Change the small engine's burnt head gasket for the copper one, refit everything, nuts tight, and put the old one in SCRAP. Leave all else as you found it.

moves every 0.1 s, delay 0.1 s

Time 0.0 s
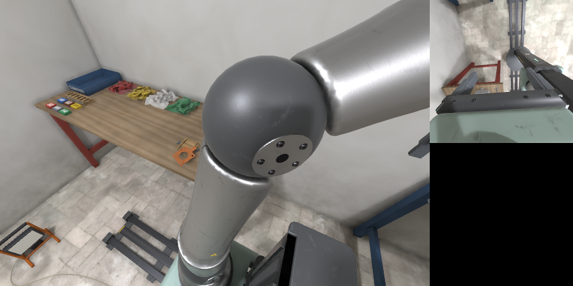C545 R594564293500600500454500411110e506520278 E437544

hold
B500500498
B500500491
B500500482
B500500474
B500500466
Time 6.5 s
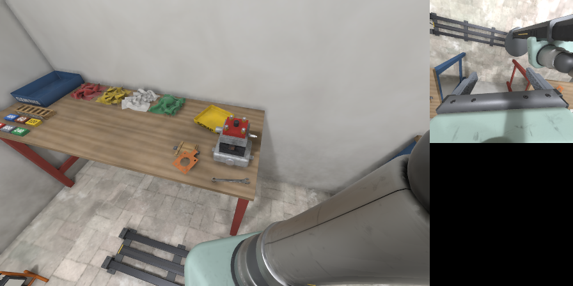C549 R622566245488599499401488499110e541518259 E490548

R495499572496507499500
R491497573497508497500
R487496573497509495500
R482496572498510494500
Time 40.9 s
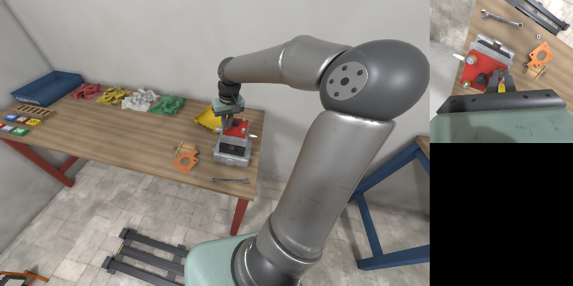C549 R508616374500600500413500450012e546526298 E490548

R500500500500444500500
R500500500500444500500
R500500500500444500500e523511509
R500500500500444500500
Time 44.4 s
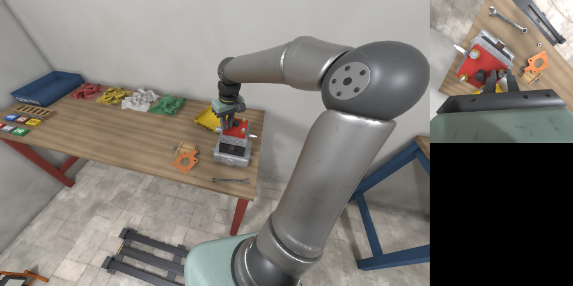C549 R508616374500600500404500472021e542525297 E490548

R500500500500555500500e491498496
R500500500500555500500
R501500500500555500500
R500499500500555500500
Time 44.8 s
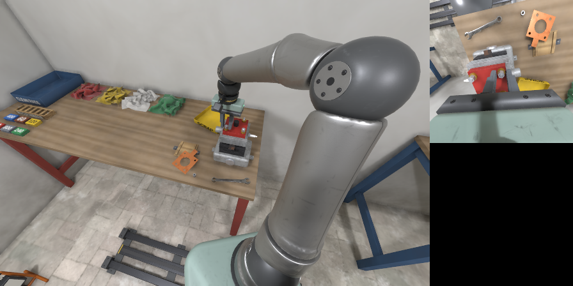C549 R508615375500600500416500554021e537524296 E490548

R500500500500555500500
R500500500500555500500
R500500499500555500500e495498498
R500500500500554500500
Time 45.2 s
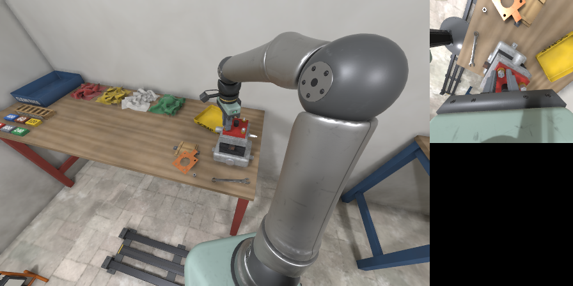C549 R508615374500600500485500599021e534523295 E490548

R500500500500547500500
R499500500500537500479
R500500500500521500500
hold
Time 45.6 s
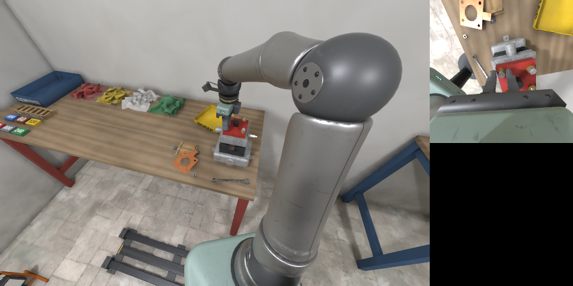C549 R508615374500600500545500590015e532523294 E490548

hold
R500500500500497500500
R500500500500484500500
R500500500500469500500
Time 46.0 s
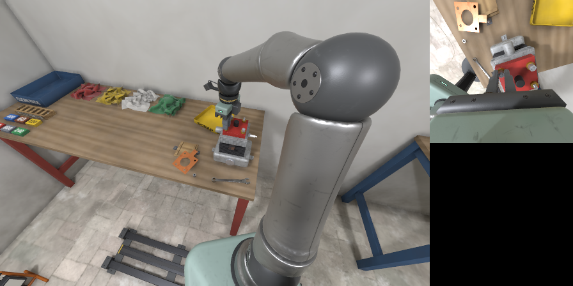C549 R508615374500600500545500589012e532523294 E490548

R500500500500457500500e507501501
R500500500500449500500
R500500500500446500500
R500500500500445500500
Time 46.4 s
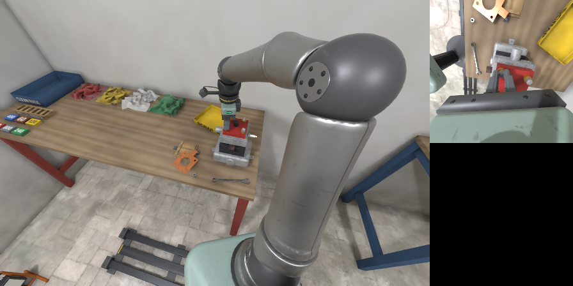C549 R508615374500600500488500599012e534523295 E490548

R500500500500445500500e510502502
R500500500500445500500
R500500500500445500500
R500500500500445500500
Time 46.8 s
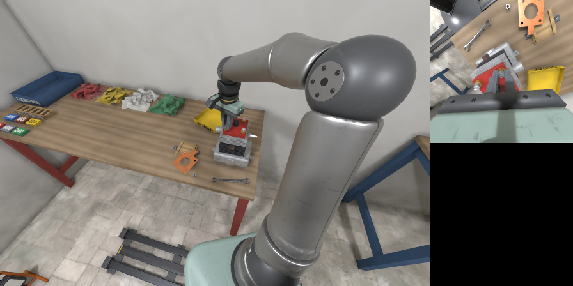C549 R508615374500600500418500557012e538524296 E490548

R500500500500445500500e514503504
R500500500500445500500
R500500500500445500500
R500500500499445500500
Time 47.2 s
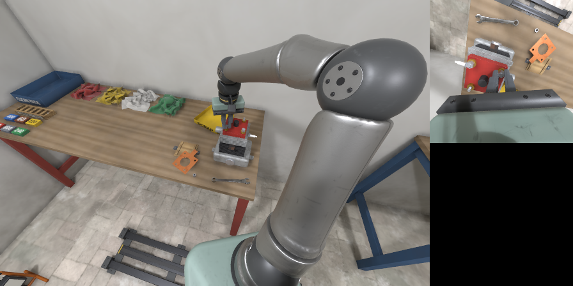C549 R508615374500600500403500475012e543525297 E490548

R500500500499445500500e519508508
R500500500500445500500
R500500500500445501500
R500500500500445500500e523511510
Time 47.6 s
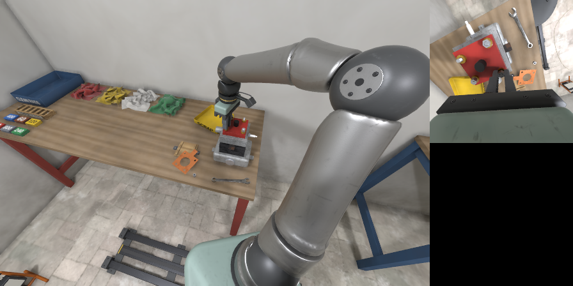C549 R508615374500600500454500411012e550528300 E490548

R500500500500445500500
R500500500500445500500
R500500500500445500500
R500500500500445500500e525520514
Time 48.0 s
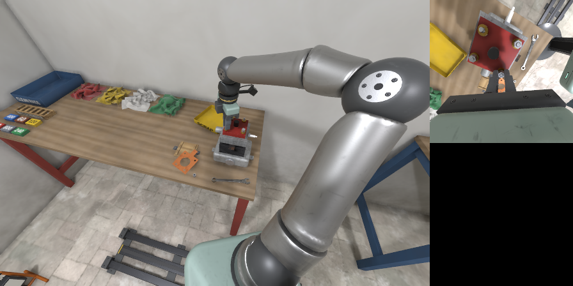C549 R508615374501600500537500407012e560534304 E490548

R500500500499445501500
R500500500499447501500
R500500500500454500500
R500500500500463500510
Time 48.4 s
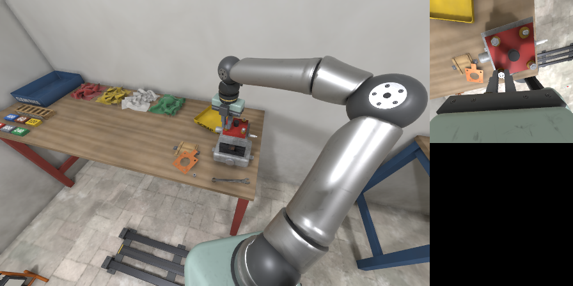C549 R508615374500600500594500466012e571543311 E490548

R500500500500479500509
hold
R499500499500499500500
hold
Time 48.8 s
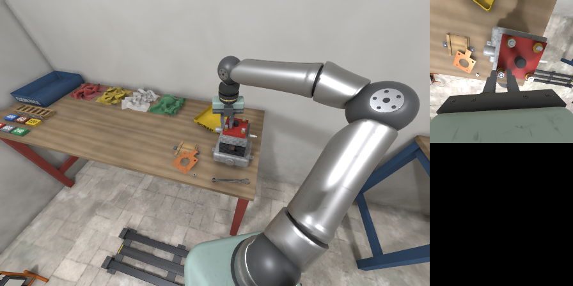C549 R508615375500600500600500501021e574547314 E490548

hold
R500500500500516500500e497496497
R500500500500533500500
R500500500500544500500
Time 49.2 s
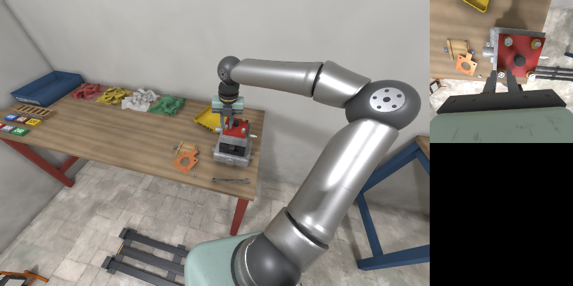C549 R508615374500600500597500476021e572544312 E490548

R500500500500551500500
R500500500500554500500
R500500500500555500500e479481486
R500500500500555500500
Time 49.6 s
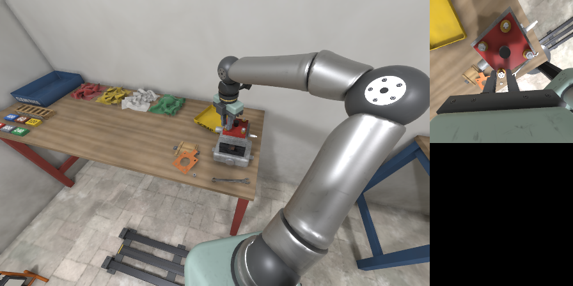C549 R508615374500600500549500413021e562535306 E490548

R500500500500555500500
R499500500500555500500
R500500500500555500500e480489490
R501500500500555500500
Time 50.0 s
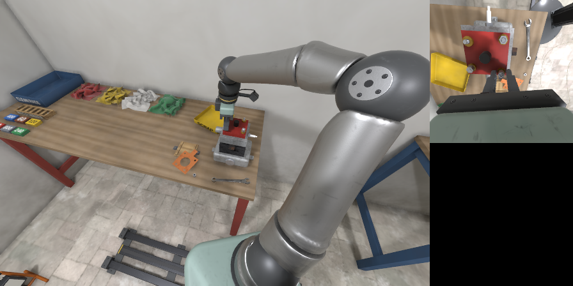C549 R508615374500600500467500406021e552529301 E490548

R500500500500555500500
R500500500500555500500e483493493
R500500500500554500500
R500500500500555500500
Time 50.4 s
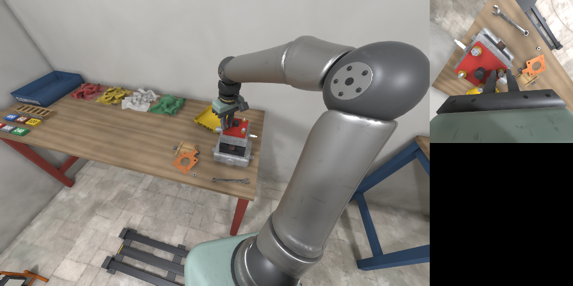C549 R508615374500600500407500462021e544526297 E490548

R499500500500555500500
R500500500500555500500e491498497
R501500500500555500500
R501500500500555500500
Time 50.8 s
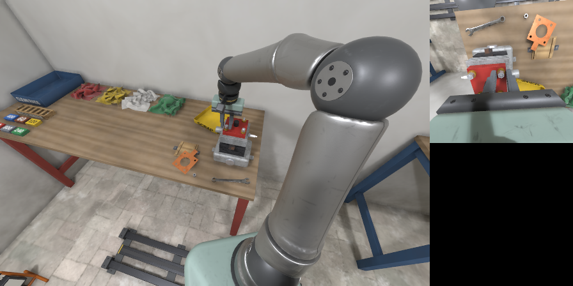C549 R508615374500600500411500545021e539524296 E490548

R499500500500555500500
R500500500500555500500
R500500500500555501500
R500500499500555501500
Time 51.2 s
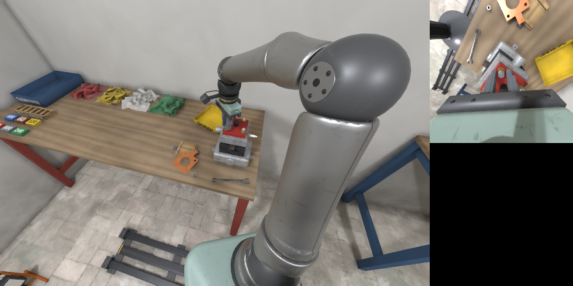C549 R508615374500600500465500594021e535523295 E490548

R500500500499553500500e497499500
R500500500500547500500
R501500501500537500479
R499500500500521500500
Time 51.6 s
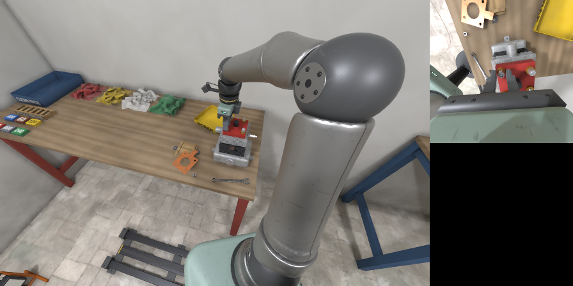C549 R508615374500600500539500592021e533523294 E490548

hold
hold
R500501500500497500500
R500501500500485500500
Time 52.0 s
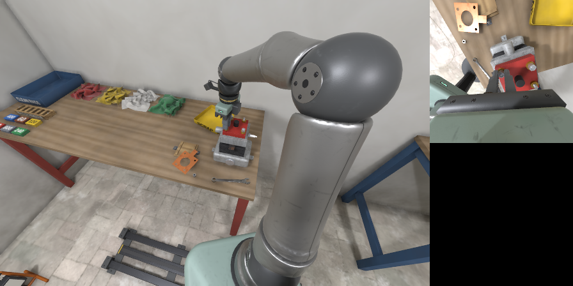C549 R508615374500600500549500587012e532523294 E490548

R500500500500470500500
R500500500500456500500
R500500500500448500500
R500500500500446500500e509502502
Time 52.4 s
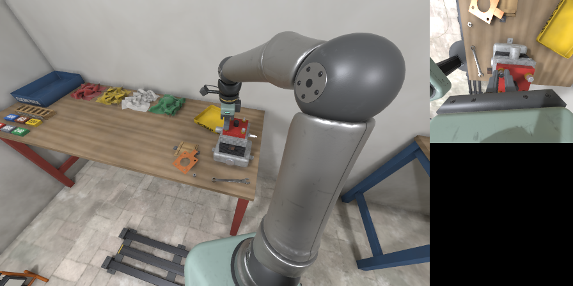C549 R508615374500600500489500599012e534523294 E490548

R500500500500445500500
R500500500500445500500
R500500500501445500500
R500500500501445500500e512502503
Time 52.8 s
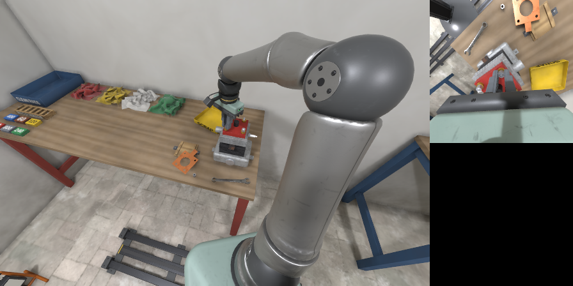C549 R508615374500600500424500565012e537524295 E490548

R500500500500445500500
R500500500500445500500
R500500500500445500500
R500500500500445500500e515505505
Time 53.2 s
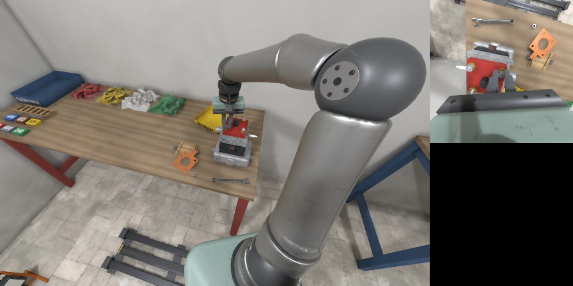C549 R508615374500600500401500486012e542525296 E490548

R500500500500445500500
R500500500500445500500
R500500500500445500500e519507507
R500500500500445500500
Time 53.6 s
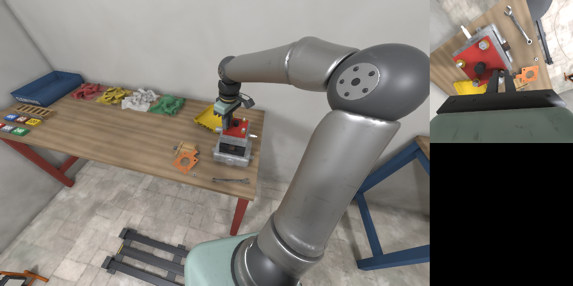C549 R508615374500600500445500417012e548527299 E490548

R500500500500445500500
R500500500500445500500e524513510
R500500500500445500500
R500500500500445501500
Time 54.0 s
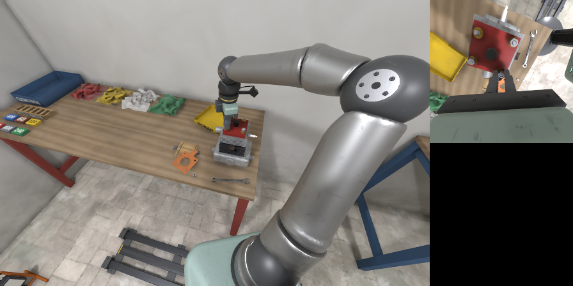C549 R508615374500600500527500404012e558532303 E490548

R500500500500445501500e525519514
R500500500500445500500
R500500500500446500500
R500500500500453501500
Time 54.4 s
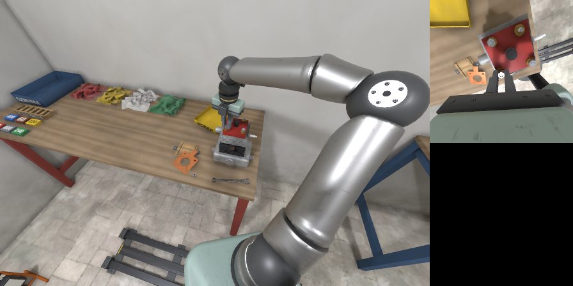C549 R508615374500600500590500457012e568540309 E490548

R500500500500464501510e515518510
R500500500500480500509
R500500500500493500500
hold
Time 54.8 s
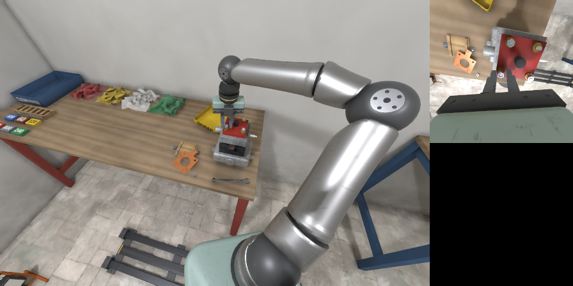C549 R508615375500600500600500501021e574547313 E490548

hold
hold
R500501500500516500500
R500500500500532500500
R499499499500544500500
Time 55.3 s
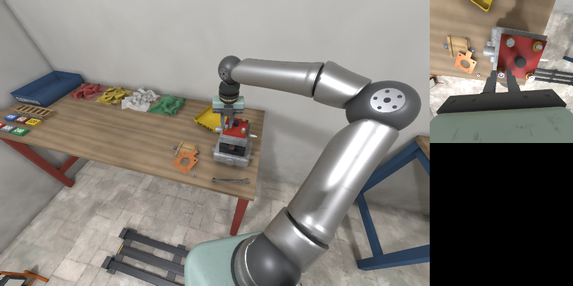C549 R508615375500600500600500491021e573545312 E490548

R500500500500552500500e482480486
R500500500500554500500
R500500500500554500500
R499500499500555500500
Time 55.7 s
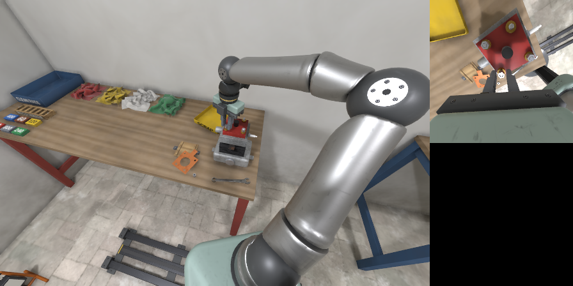C549 R508615374499600500558500419021e562535305 E490548

R500500500500555500500e477485489
R500500500500555500500
R500500500500555500500
R500499500500555500500
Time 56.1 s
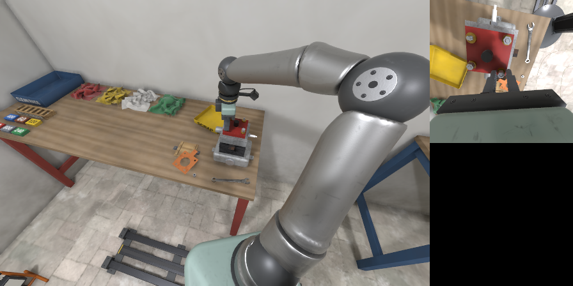C549 R508615374500600500477500403021e551528300 E490548

R500499500499555500500e483493494
R500500500500555500500
R500501500500555500500
R500500500500555500500
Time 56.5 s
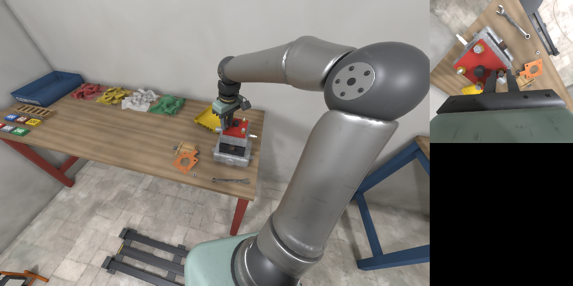C549 R508615374500600500417500444021e545526298 E490548

R500500501500555500500e490497497
R500499500500555500500
R500500500500555501500
R500500500500555501500
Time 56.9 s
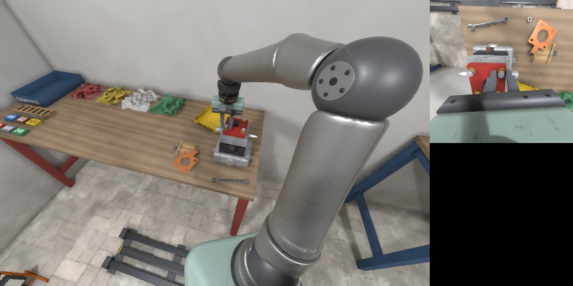C549 R508615374500600500407500536021e538524295 E490548

R500500499500555500500
R500500500500555500500
R500500500500555500500e495500499
R500500500500555500500
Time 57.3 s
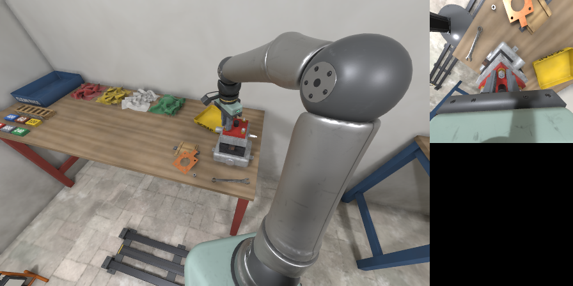C549 R508615374500600501465499594021e535523294 E490548

R500500500500554500500
R499500500500547500500
R500500500500537500479
R500500500500520500500
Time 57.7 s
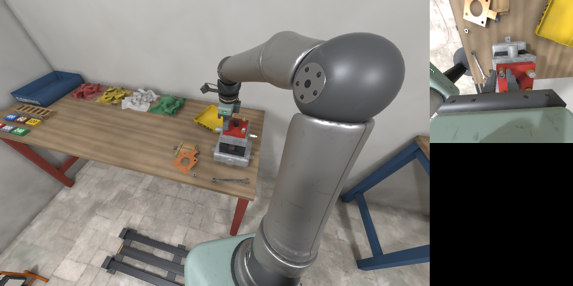C549 R508615374500600500533500594021e532523294 E490548

R500500499500506500500
hold
R500500499500497500500
R500500499500484500500
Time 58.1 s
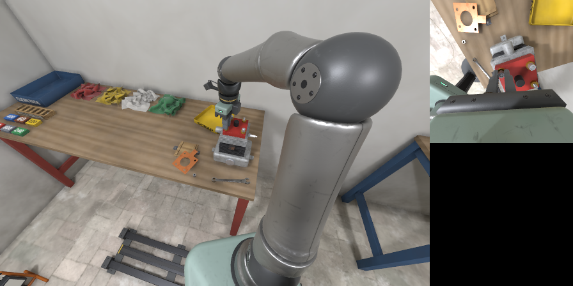C549 R508615374500600501550499586012e532523293 E490548

R500500499500470500500
R500499499500457500500e508501502
R500499499500449500500
R500499499500446500500
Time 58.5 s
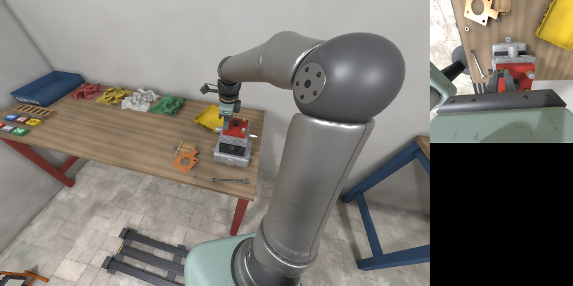C549 R508615374500600501511499599012e533523294 E490548

R500499499500445500500
R500499499500445500500
R500499500500446499500
R500499500500446499500e511503504
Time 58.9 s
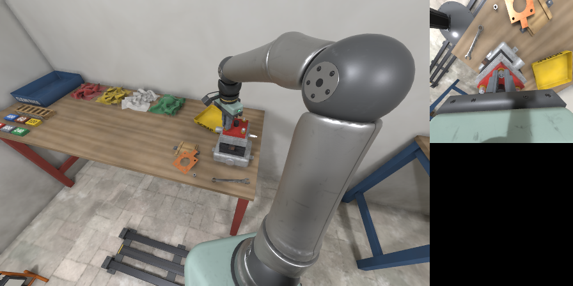C549 R508615374499600501427499568012e537524295 E490548

R500499500500446500500
R500499500500446500500
R500499500500446500500
R500498500500446500500e514504505
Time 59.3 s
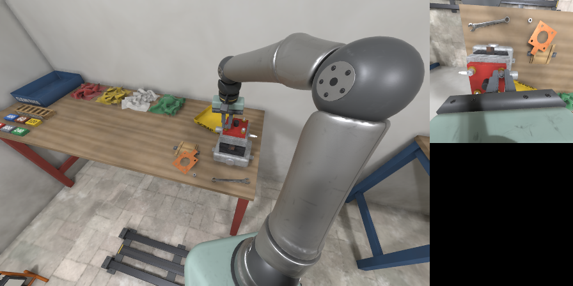C549 R508615374500600500400500491012e542525296 E490548

R499498500500446500500
R499498500500446500500
R499498500500447500500e517506506
R499498500500446500500
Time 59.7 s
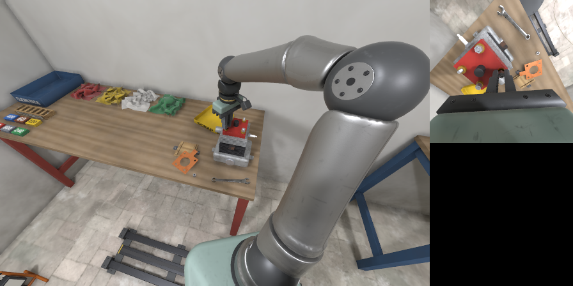C549 R508615374500600500439500421012e549527299 E490548

R499498500500446500500
R499498499500446500500e522511508
R499498499500446501500
R499498499500446501500
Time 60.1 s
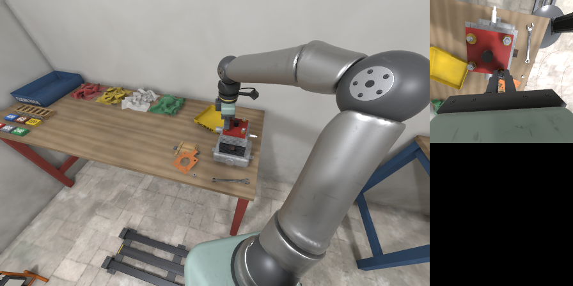C549 R508615374500600500518500402012e558532303 E490548

R499498499500448500500
R499499499500454500500e521516512
R500500500500464500500
R500500500500480501500
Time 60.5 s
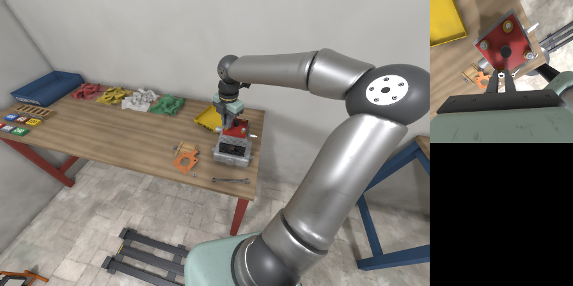C549 R508614374500600501576500434012e565537307 E490548

hold
R500501499499499500500
hold
hold
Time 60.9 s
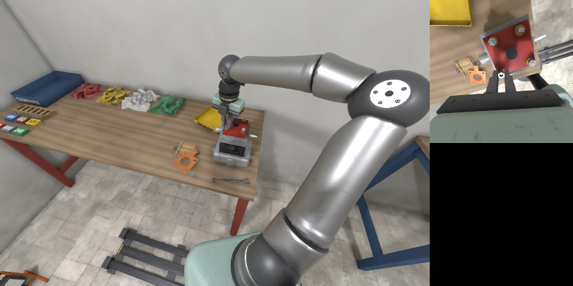C549 R508614374500600500586500449012e568539308 E490548

hold
hold
R500495500
R500489500500501500500
R500481499500503500500
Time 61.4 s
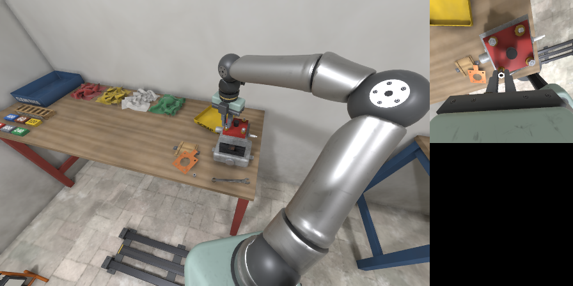C549 R508613374500600500586500449012e568539308 E490548

R498480498500507500500
R491494490500517500500
R483512481500527500500
R477528474500533500500
